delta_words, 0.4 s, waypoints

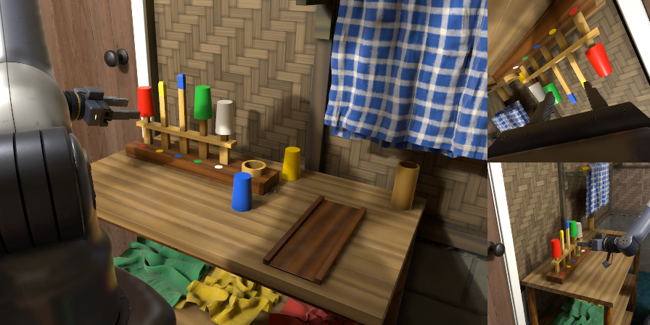R -281 287 980, 74 21 64, -61 -22 76, 59. Base. Camera 466, 1 40 92, 100 -2 0

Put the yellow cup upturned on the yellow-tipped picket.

R right 62 down 5 near 91 tipaway 23 cw 23 tipleft 20 B500500500
